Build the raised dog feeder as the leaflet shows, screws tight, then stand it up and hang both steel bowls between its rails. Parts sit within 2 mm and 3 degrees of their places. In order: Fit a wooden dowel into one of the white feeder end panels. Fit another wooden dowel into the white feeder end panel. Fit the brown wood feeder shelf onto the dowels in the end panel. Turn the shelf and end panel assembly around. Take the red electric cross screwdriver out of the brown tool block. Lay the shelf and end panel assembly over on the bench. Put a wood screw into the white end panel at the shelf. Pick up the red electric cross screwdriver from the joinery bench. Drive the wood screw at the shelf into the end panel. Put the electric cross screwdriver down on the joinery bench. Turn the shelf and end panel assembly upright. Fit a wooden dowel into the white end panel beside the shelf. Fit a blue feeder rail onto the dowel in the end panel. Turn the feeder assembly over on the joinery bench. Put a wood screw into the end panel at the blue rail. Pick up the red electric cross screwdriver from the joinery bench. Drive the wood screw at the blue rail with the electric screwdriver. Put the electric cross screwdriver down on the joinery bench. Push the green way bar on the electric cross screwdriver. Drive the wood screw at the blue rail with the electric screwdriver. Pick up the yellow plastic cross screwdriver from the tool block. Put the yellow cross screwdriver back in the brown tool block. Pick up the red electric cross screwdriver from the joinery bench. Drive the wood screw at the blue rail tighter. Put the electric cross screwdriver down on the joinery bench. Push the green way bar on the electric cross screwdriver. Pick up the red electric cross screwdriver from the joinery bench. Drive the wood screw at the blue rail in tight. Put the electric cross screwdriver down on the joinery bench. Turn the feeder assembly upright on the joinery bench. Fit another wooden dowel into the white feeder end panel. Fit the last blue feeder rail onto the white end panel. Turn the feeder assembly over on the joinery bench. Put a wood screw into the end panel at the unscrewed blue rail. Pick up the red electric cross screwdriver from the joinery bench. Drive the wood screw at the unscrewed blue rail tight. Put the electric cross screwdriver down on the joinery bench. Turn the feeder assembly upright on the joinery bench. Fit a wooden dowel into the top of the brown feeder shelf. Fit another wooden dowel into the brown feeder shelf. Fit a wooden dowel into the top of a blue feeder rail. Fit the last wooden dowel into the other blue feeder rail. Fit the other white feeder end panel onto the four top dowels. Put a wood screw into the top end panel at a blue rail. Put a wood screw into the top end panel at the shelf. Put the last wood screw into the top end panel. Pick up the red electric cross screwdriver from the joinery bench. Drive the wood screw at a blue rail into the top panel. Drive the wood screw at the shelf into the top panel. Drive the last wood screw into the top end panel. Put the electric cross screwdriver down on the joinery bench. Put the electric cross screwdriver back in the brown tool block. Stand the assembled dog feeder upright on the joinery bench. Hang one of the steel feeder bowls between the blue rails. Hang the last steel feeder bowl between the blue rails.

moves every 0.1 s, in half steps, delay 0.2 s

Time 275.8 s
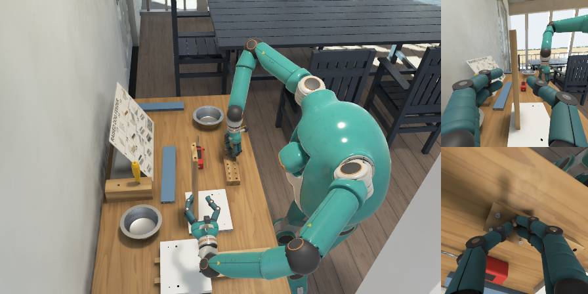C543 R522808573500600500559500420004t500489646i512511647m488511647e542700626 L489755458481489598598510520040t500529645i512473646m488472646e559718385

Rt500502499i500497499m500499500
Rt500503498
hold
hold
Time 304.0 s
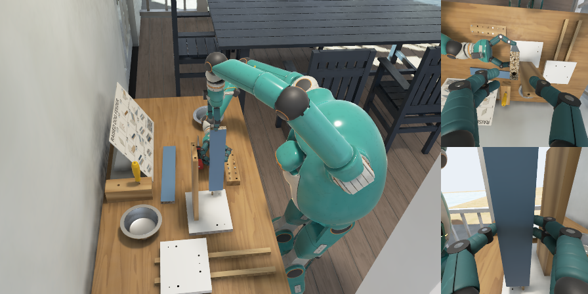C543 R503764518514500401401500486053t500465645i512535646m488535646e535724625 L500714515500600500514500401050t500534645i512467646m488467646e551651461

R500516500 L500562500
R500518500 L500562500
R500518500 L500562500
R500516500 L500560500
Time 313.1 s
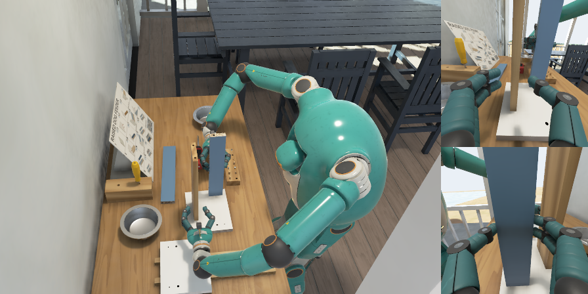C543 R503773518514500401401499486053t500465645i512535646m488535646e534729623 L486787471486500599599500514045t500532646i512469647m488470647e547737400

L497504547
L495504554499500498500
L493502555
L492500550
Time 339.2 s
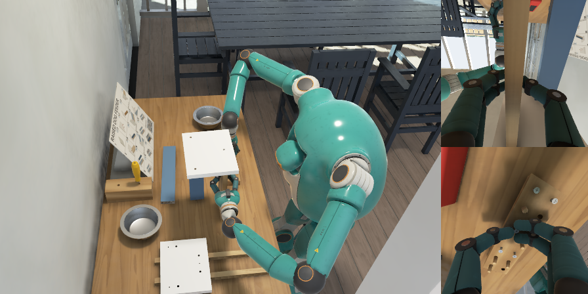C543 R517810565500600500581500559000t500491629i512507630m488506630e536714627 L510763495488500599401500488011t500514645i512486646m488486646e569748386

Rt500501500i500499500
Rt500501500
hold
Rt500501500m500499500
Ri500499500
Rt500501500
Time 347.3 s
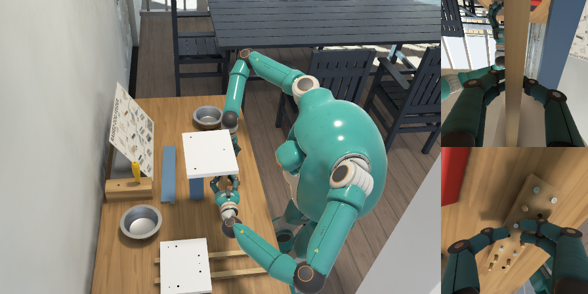C543 R517809564500600500581500559017t500482629i512517631m488517631e536713627 L510763495488500599401500488011t500514645i512486646m488486646e569748386

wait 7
R501502502t500503499i500499499m500499499
R503506500t500508497i500495498m500495498
R503510500t500503499i500498500m500498500
R503512500t500507497i500494498m500495498 Lt500467481
R501510502t500498501i500500501m500500501
R501506502t500502499i500497499m500497499
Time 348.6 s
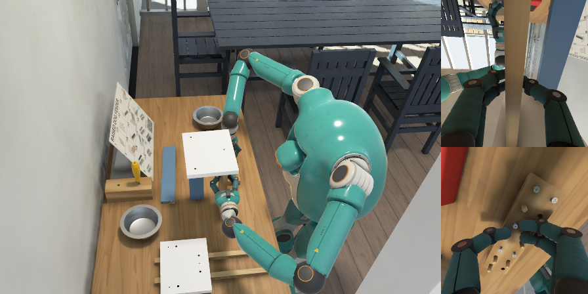C543 R517810565500600500581500559010t500487628i512514629m488514629e536714627 L510763495488500599401500488011t500514645i512486646m488486646e569748386

Rt500496503i500501502m500501502
Rt500497502i500501501
hold
hold
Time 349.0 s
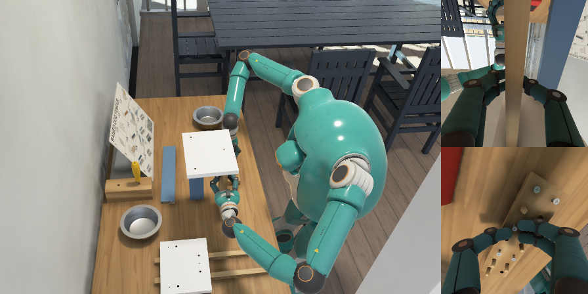C543 R518812565500600500581500559009t500487629i512513630m488513630e536715627 L510763495488500599401500488011t500514645i512486646m488486646e569748386

hold
hold
hold
R500502500
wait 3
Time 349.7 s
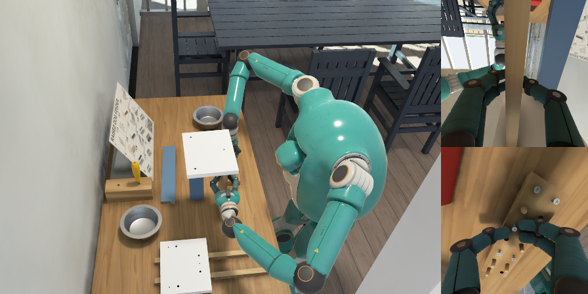C543 R517812565500600500581500559012t500485630i512514630m488514631e536715627 L510763495488500599401500488011t500514645i512486646m488486646e569748386

Rt500506500i500495500m500495500
hold
Ri500495500m500495500
Rt500504500i500495500m500495500
Rt500499500i500501500m500495500
Rt500500499i500499499m500499499
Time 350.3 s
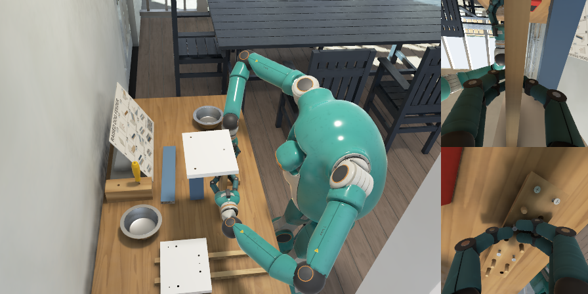C543 R518812565500600500581500559002t500490630i512510631m488509631e536715627 L510763495488500599401500488011t500514645i512486646m488486646e569748386

Rt500501498i500498498
Rt500503499i500496499m500500499
Rt500503499
Rt500502499
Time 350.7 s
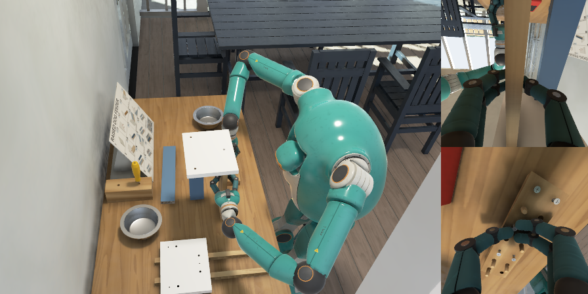C543 R518812565500600500581500559001t500490629i512509630m488507630e536715627 L510763495488500599401500488011t500514645i512486646m488486646e569748386

Rt500502499
Rm500499500
hold
hold
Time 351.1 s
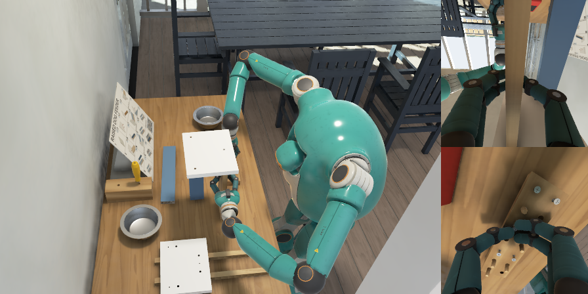C543 R517812565500600500581500559000t500491629i512508631m488506630e536715627 L510763495488500599401500488011t500514645i512486646m488486646e569748386

hold
hold
hold
hold
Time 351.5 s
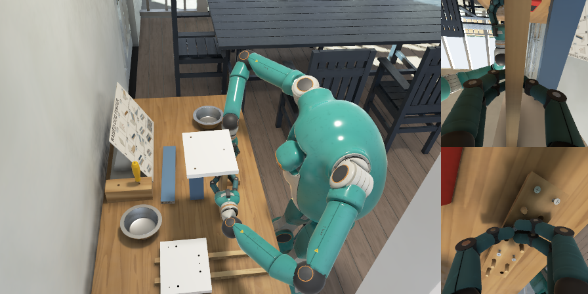C543 R517812565500600500581500559000t500491629i512508631m488505630e536715627 L510763495488500599401500488011t500514645i512486646m488486646e569748386

R501498502
hold
hold
hold
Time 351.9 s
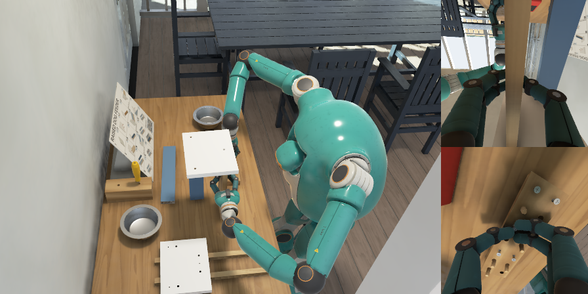C543 R518812565500600500581500559000t500491629i512508631m488505630e536715627 L510763495488500599401500488011t500514645i512486646m488486646e569749386

R500496500
R500494500
R500492500i500497498
R502490499i500497498
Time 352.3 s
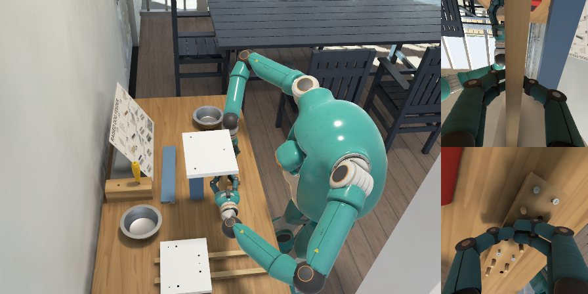C543 R518812565500600500581500559000t500491629i512508631m488505630e536715627 L510763495488500599401500488011t500514645i512486646m488486646e569749386

R502490499m500499500
R500490500
R500494500t500502499
Ri500499500
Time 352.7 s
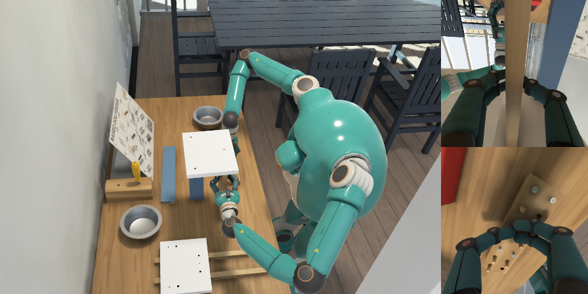C543 R518810565500600500581500559000t500492629i512506630m488505630e536714627 L510763495488500599401500488011t500514645i512486646m488486646e569749386

hold
Rt500501500
hold
hold
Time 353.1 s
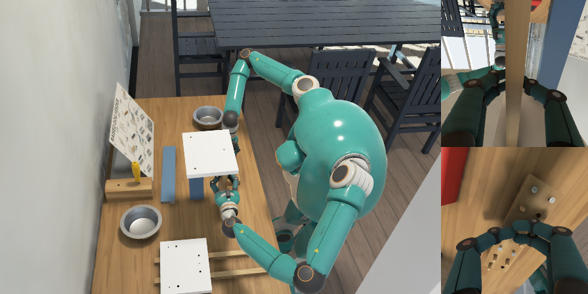C543 R517809565500600500581500559000t500492629i512505630m488504630e537713627 L510763495488500599401500488011t500514645i512486646m488486646e569748386

hold
hold
Rt500498500i500503500m500503500
Rt500494501i500507501m500508501
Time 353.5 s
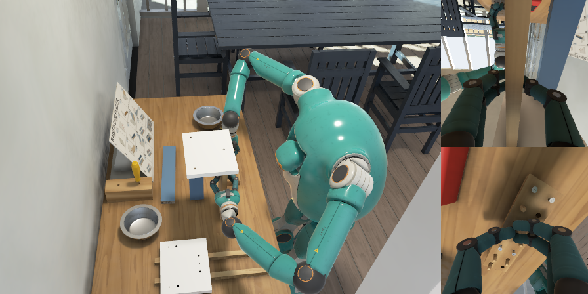C543 R517809565500600500581500559000t500493629i512506630m488505630e536713627 L510763495488500599401500488011t500514645i512486646m488486646e569748386

Rt500492501i500509501m500510501
hold
Rt500496500
hold
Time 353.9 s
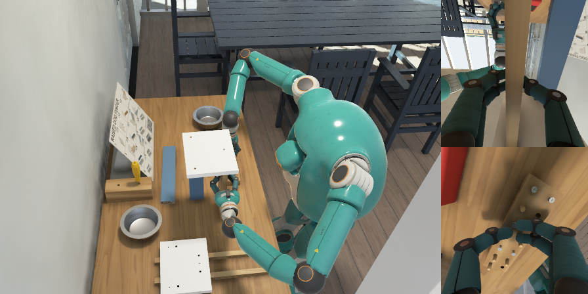C543 R518809565500600500581500559006t500488630i512511630m488511630e536713627 L510763495488500599401500488011t500514645i512486646m488486646e569749386

hold
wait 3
R500502500
R500506500
R500510500
